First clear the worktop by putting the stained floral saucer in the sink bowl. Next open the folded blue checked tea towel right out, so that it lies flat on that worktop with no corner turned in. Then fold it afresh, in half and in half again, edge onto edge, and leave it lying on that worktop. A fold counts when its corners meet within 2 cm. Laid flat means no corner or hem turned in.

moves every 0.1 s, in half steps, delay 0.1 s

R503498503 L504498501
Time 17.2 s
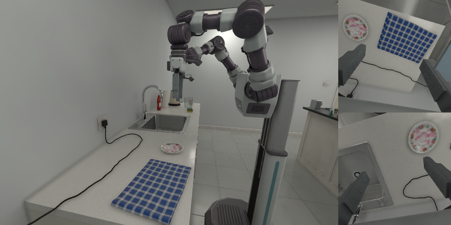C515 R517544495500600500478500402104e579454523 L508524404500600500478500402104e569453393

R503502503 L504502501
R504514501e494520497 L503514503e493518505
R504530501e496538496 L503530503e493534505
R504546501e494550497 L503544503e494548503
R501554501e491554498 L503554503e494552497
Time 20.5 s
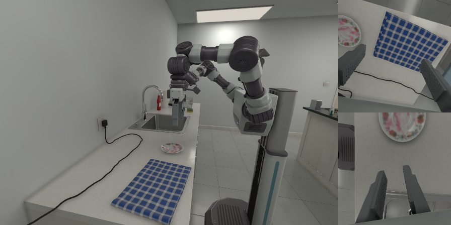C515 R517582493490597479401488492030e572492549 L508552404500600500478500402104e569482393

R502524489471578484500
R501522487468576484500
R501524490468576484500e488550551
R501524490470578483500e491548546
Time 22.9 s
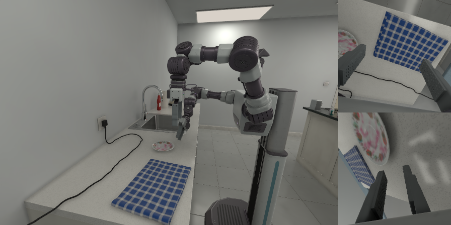C515 R515611478464571439536571561030e562543578 L508553404500600500478500402104e569482393

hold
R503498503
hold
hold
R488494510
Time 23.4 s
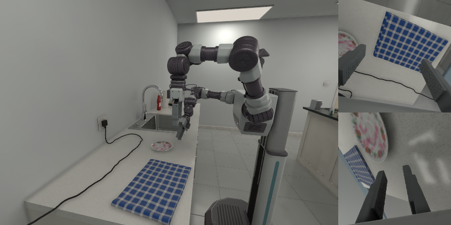C515 R515611478464571439536571561030e562542578 L508553404500600500478500402104e569482393

R470492518
R447492528
R436496528
R439502525e491496483
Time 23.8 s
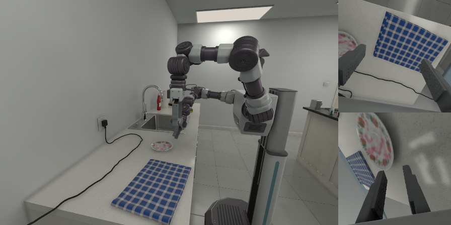C515 R507610482464571439536571561030e563542578 L508553404500600500478500402104e569482393

R453504516e489502482
R473502508500502500500e492504488
R492500503
hold
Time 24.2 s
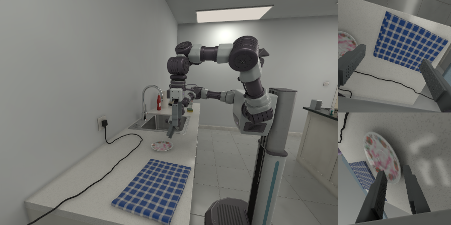C515 R499611484464571439537571561030e561542576 L508553404500600500478500402104e569482393

hold
hold
R501500501
R501506499
R500510497
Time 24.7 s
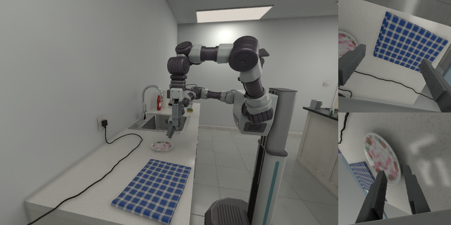C515 R498611484464571439537571560030e561542576 L508553404500600500478500402104e569482393

R500510497
R500508497
R500508497
R500510497
